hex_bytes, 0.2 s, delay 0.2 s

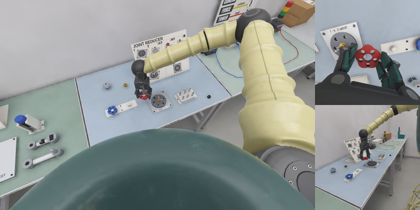R -88 744 517, 0 100 1, -100 0 9, 63. Base. Head -12 60. Camera 858, 0 86 51, 100 0 0

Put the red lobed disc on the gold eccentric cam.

7826568597FE7F9872858800800800800800
